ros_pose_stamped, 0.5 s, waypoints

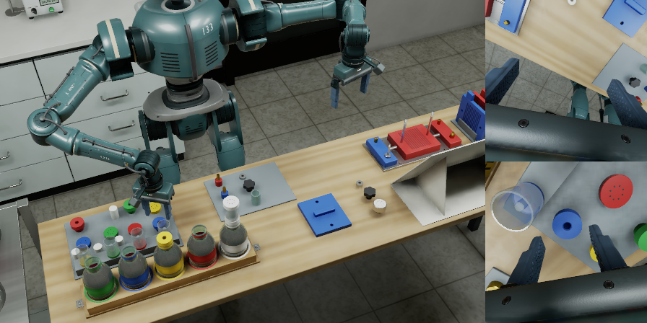R 407 -214 881, 0 1 -100, -55 -83 -1, 56. L 371 420 1119, 1 0 -100, 29 -96 1, 110. Base. Camera 1576 -302 2169, -69 22 -69, 33 94 -3
right_pose: {position: {x: 0.4068, y: -0.2137, z: 0.8805}, orientation: {x: -0.957, y: 0.289, z: -0.001, w: 0.003}}
right_gripper: {position: 0.0561}
left_pose: {position: {x: 0.3713, y: 0.4199, z: 1.1193}, orientation: {x: 0.989, y: 0.148, z: 0.004, w: 0.003}}
left_gripper: {position: 0.1100}
base: {forward: 0.0000, left: 0.0000, turn_left: 0.000}

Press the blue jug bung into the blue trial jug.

right_pose: {position: {x: 0.4054, y: -0.2160, z: 0.8592}, orientation: {x: -0.957, y: 0.289, z: -0.001, w: 0.003}}
left_pose: {position: {x: 0.3714, y: 0.4200, z: 1.1191}, orientation: {x: 0.989, y: 0.148, z: 0.004, w: 0.002}}
